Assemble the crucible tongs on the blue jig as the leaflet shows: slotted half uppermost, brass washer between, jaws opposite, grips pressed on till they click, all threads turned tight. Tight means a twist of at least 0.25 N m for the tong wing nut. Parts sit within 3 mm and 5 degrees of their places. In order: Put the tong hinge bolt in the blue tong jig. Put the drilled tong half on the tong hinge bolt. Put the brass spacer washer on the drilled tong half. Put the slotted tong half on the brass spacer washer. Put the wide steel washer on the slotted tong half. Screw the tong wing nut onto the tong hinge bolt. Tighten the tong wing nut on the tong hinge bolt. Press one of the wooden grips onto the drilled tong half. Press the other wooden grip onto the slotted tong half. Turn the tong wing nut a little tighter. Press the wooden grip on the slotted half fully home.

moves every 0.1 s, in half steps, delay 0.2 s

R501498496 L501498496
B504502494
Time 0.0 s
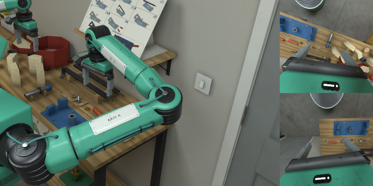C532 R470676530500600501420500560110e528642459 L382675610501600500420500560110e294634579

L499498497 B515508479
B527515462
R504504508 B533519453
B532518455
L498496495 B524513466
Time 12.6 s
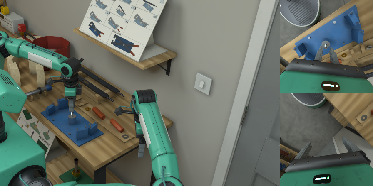C532 R515723505499600501492499600110e534695418 L437731574501600500493500600024e350674609

L499500596495526492500e465534515
L500508609496530492500
L500512615500532489500
L502514616503532486500
L501516618500532483500e477540511
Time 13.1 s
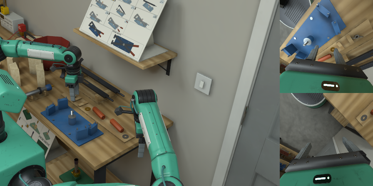C532 R515723506499600501492499600110e534695418 L437730598506600495516504599054e342681612

L500514615497532480500e479538509
L500512615491530473500e483542511
L505510613487528472500
L511508613489526472500
L521506610494526481500
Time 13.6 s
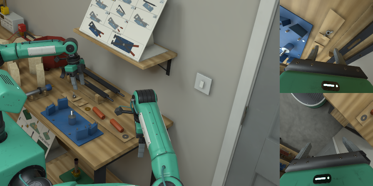C532 R515723506499600501492499600110e534695418 L438734630523596486544503590054e335692615

L535502607503528493500e593506509
L547500598509528503500e627494503
L552500583515524512500e642488491
L545502562517518517500
L533506538516512514500
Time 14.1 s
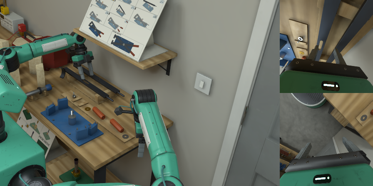C532 R515723506500600501492499600110e534695418 L446735659526594478565499576054e352697617

L520508520509506510500
L508508507505502504500
L503506499
L499504497502500501500
hold
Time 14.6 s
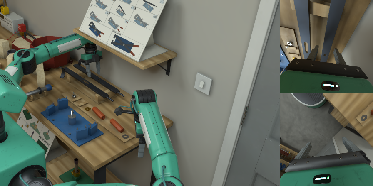C532 R515723506499600501492499600110e534695418 L452738667516598485571500570054e374696614

hold
hold
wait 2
L498506499
L500512500501500498500
L500516500
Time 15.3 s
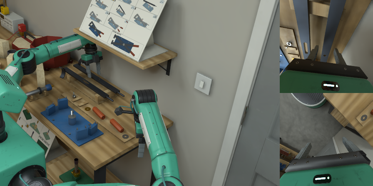C532 R515723506499600501492499600110e534695418 L452738667515598485571499570054e374697614

L499512497
L499508497
L499504497
hold
hold
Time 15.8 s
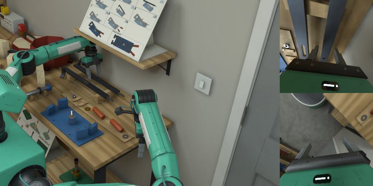C532 R515723506499600501492499600110e534695418 L452742668516598485571499570054e373699615

L499498497502500501461
hold
hold
hold
L498496499
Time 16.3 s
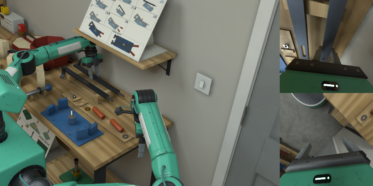C532 R515723506499600501492499600110e534695418 L452742667515598486571499570030e373699615

L496482499
L491466497
L473450492501500496500
L449442487500498494500e442476506
L421438483500496494500e412476508
L409442475500496494500e394482505
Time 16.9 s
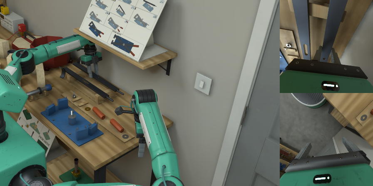C532 R515723506499600500492499600110e534695418 L450738667516598486571498570030e370697615

L410446460502496494500e387488499
L418450444501496496500e394492492
L436450425501494496500e406494488
L457452409501494498500e428496488
L476456397500496500500e447492487
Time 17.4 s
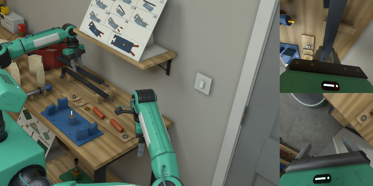C532 R514723506499600500492499600110e534695418 L429726659521597489568494573030e340692615

L493464393501496503500e466492489
L504476391499494502500e479492492
L511486391499494502500e489490494
L513496392497496501500e495490496
L513502390497496501500e503492499
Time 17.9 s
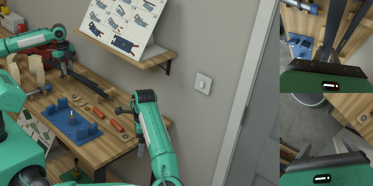C532 R514723506499600501492499600110e534695418 L423719633521597491562493578030e325691612

L513506392497494501500e507490498
L512508389497492503500e511490500
L512508389497492501500e515486499
L509508390497494501500e518480498
L505510400497494501500e520482499
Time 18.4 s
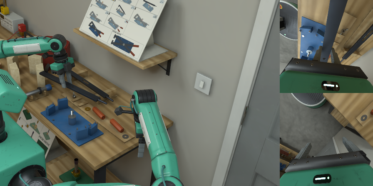C532 R515723506499600500492499600110e534695418 L426722604519598491556496582030e325689611

L503512412497494501500e522484499
L502516437e518492503
L501518464498500499500e512500502
L499514485e506504502
L498506495e504504501
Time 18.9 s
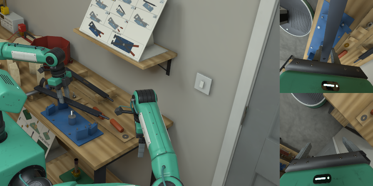C532 R515723506499600501492499600110e534695418 L428727580519598491551498586030e329685611

L499500497e504502501
L499500497e504502501
Le502500501
hold
L498494499
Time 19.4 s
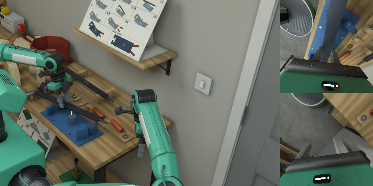C532 R515723506499600501492499600110e534695418 L428731579519598490551499586030e329686612

hold
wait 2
L499492497
L500494496
L498498495502498501500
L497500497
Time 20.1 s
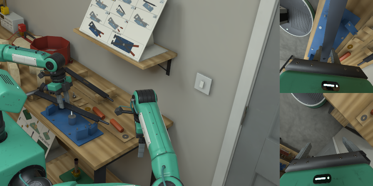C532 R515723506499600501492499600110e534695418 L428732579519598490551499586030e329686612

L499502497
L499502497
L499502497
L498502499
L498504499
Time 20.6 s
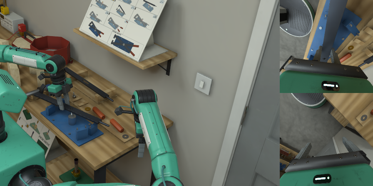C532 R515723506499600501492499600110e534695418 L428734578518598491550499586030e330687612

L498502499
L499502497
L499502497
L499504497
L496504499
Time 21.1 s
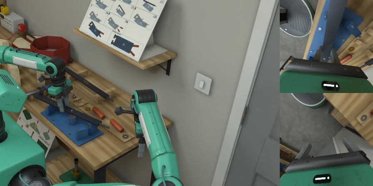C532 R515723506499600501492499600110e534695418 L428737578519598491550499586030e330688612

L496504499
L498502499
L499502497
L499502497
L499502497
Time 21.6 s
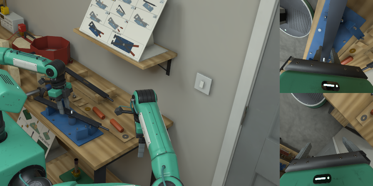C532 R515723506499600501492499600110e534695418 L428740578519598491550499586030e330689613

L498504499
L498502499
L498492499
hold
hold
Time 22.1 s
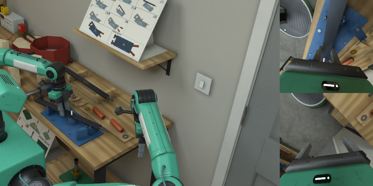C532 R515723506499600501492499600110e534695418 L428742578519598491550499586030e330690613

hold
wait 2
L499498497500500500516
hold
hold
L498500499
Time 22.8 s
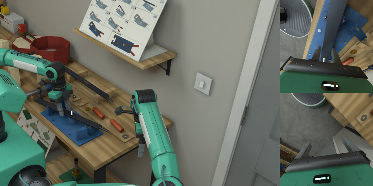C532 R515723506499600501492499600110e534695418 L428742578519598490550499586045e330690613

hold
L498486499
L498468499
L504462508502502501500
L511468521503502503500
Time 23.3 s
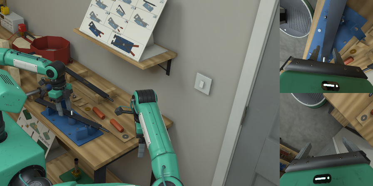C532 R515723506499600501492499600110e534695418 L428740578519598491550499586046e330690613

L526482544504500508500
L543498561506500513500e556484504
L561514572508500514500e575484505
L572526572510500514500e588490505
L567532566510500514500e588496503
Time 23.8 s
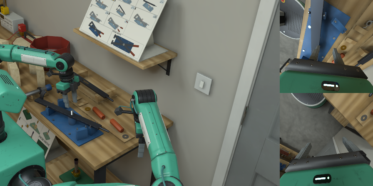C532 R515723506499600501492499600110e534695418 L436736589512599494551499586046e337687613

L557528553508500512500e577500499
L538528536506500507500
L519532518
L505528508502500501500
L499518502
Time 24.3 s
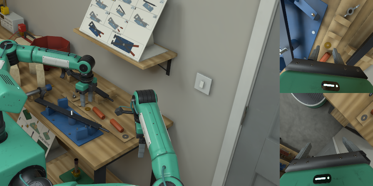C532 R515723506499600501492499600110e534695418 L451744603501600499551500586046e356686614

L499510497
L499506497
L498502499
L498500499
L498500499
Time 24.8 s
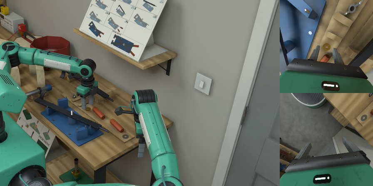C532 R515723506499600501492499600110e534695418 L451748604501600500551500586046e358688614

hold
hold
L498510499
L500520500
L500518500
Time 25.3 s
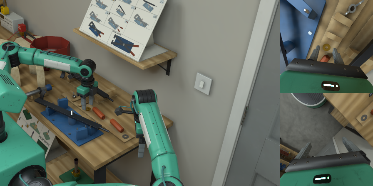C532 R515723506499600501492499600110e534695418 L451749604501600500551499586046e358688614

L500508500
hold
hold
L499498497502500501474
hold
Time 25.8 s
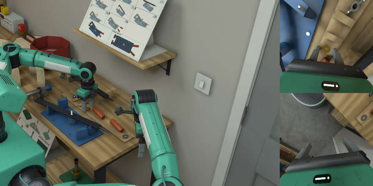C532 R515723506499600501492499600110e534695418 L451752604501600500551499586046e358690615

hold
hold
L498496499
L496482499e499490497
L495464496e498482495
L488450481e492478493
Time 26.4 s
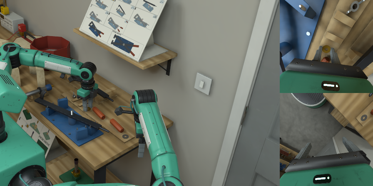C532 R515723506499600501492499600110e534695418 L451752604501600501551499586029e359690615

L477444464e486476493
L467438441e480472490
L462434424e481466489
L462438413e483466487
L463446411e488468487
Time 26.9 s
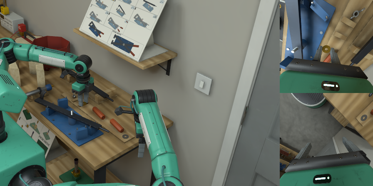C532 R515723506499600501492499600110e534695418 L446738595501600501551499586029e355683613

L467462422e493476489
L474480439e498484493
L483500460498498499500e499494497
L491514478
L495516490
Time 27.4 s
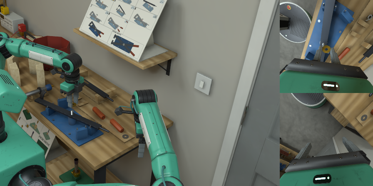C532 R515723505499600501492499600110e534695418 L438728575501600501551499586029e351675610

L497512497
L498508499
L498506499
L498504499
hold
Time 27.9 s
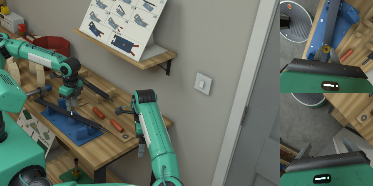C532 R515723506499600501492499600110e534695418 L437731573501600500551499586029e351676610

hold
L498500499
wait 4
L499500497501500503500
L499504497
L498508499
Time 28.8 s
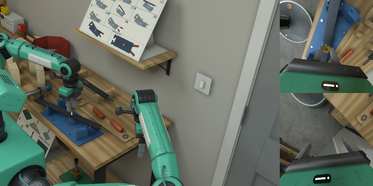C532 R515723506499600501492499600110e534695418 L437732573501600501551499586029e351676610

L498508499
L498508499
L498510499
L498510499
L498510499
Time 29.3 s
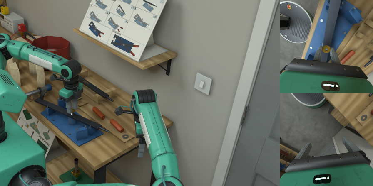C532 R515723506499600501492499600110e534695418 L437735573500600501551499586029e352677610

L498510499
L498510499
L498508499
L498508499
L498510499
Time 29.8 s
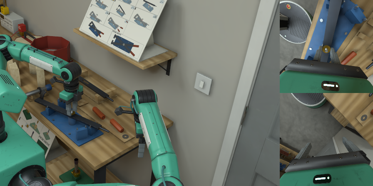C532 R515723506499600501492499600110e534695418 L437738573500600501551499586029e352678611

L498508499
hold
L498498499
hold
hold
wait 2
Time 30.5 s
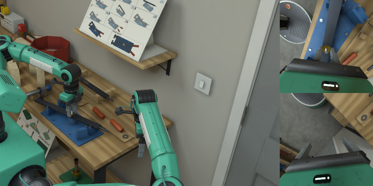C532 R515723506499600501492499600110e534695418 L437739573500600501551499586029e353679611

hold
L499498497500500500511
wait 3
L497494501
L497478503
L496464511498502499500
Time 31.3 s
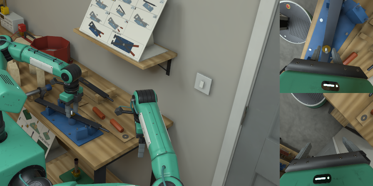C532 R515723506499600501492499600110e534695418 L437739573500600501551499586040e353679611

L490458533497506497500
L485464556495508496514
L481474585493512495500
L482484604493514495500e452528508
L489490615498512495500
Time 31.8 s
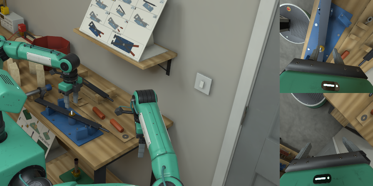C532 R515723505499600501492499600110e534695418 L435730582502600498555501584054e347680612

L497494616501512492500
L503504618499512487500
L503514617494510483500e479538509
L502522614488510476500e476540508
L503526612485512473500e484542509
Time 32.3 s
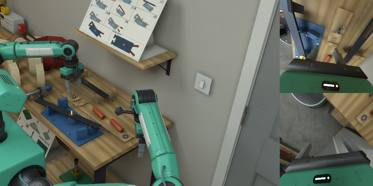C532 R515723506499600501492499600110e534695418 L434730614510599493564499577054e337689614

L506528611487510478500e505538510
L511522607493508489500e534524511
L516512594503506503500e563502509
L520502573510504514500e578484503
L518502549512502519500
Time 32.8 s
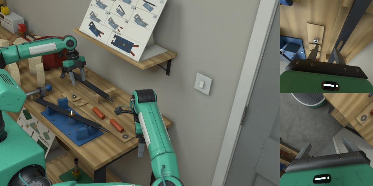C532 R514723506500600501492499600110e534695418 L435736644524595481570496571054e336698616

L513504528511500515500
L507506511508500507500
L501506503
hold
hold
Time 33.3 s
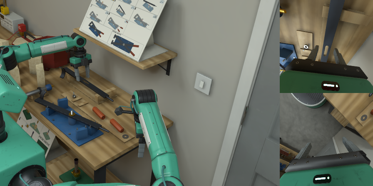C532 R515723506499600501492499600110e534695418 L438738654513598487572499570054e349695617

L499500497
hold
hold
hold
L501508498
L500518500500498500500
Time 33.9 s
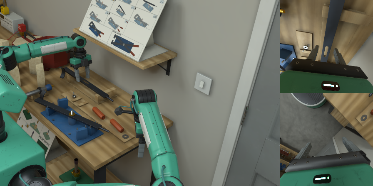C532 R515723506499600501492499600110e534695418 L439738654513598488572499570054e349695617

L500516500
L498508499
L499500497
hold
L501498498500500500461
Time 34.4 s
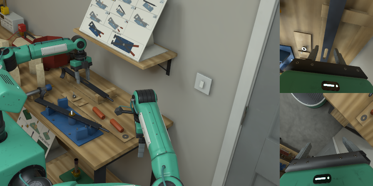C532 R515723506499600501492499600110e534695418 L439742654513598488571499570054e349697617

L498498499
hold
hold
L498494499
L499482497
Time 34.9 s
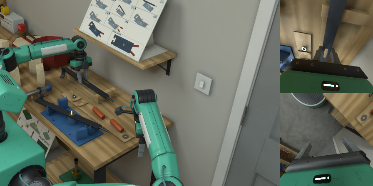C532 R515723506499600501492499600110e534695418 L439742654513598488571499570030e349697617

L498468493
L494464476503502499500
L487472455503506499500e476484495
L479480430503510499500
L480482411503510499500
L484476400503512499500
